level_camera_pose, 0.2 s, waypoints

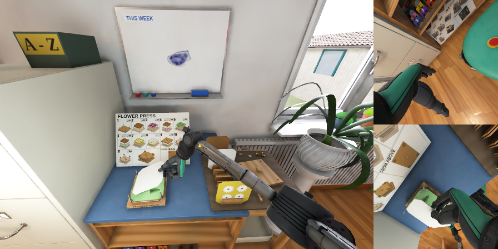R -107 466 408, -90 44 -7, 43 90 7, 0, tips 15 41 124, 24 54 125, 5 53 125, -10 43 56, -22 42 51. L -375 935 -92, -17 92 -35, 7 -34 -94, 96, tips 15 12 123, 21 -106 124, 4 -106 125, -13 -107 122, -28 -104 102. Base. Head -3 26. Camera 1392, 0 50 87, 100 0 0
R473617352410544493543590507000t500500500i500500500m500500500r500500500l500500500 L406734227483592465507466406096t500500500i500500500m500500500r500500500l500500500 B500500500 E500500

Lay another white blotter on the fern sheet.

R470622352410544494543589511000t500514495i499494498m500493497l501499501
